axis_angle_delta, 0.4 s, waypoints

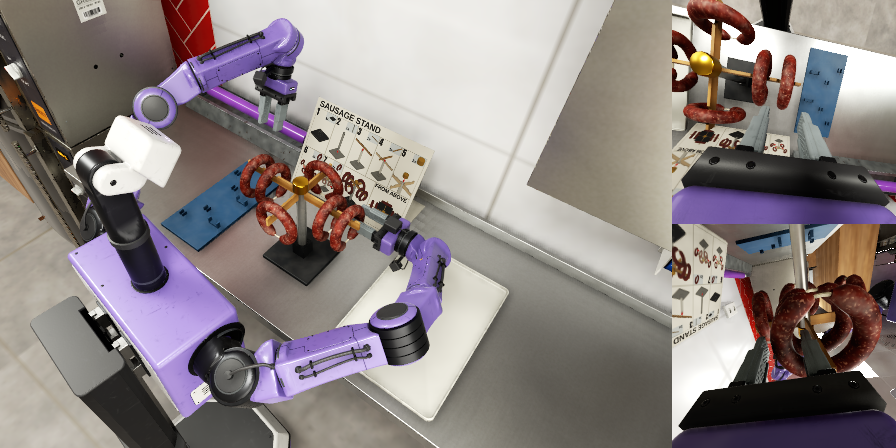R 556 -88 229, -14 99 -1, -99 -14 -2, 45. L 527 216 373, -32 -4 -95, -14 99 0, 41. Base. Camera -76 -586 1104, 49 45 -75, 70 -71 4

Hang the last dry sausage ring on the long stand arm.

right position: 0.7 -5.1 0.0
left position: 0.0 0.0 0.0
base: 0.0 0.0 0.0
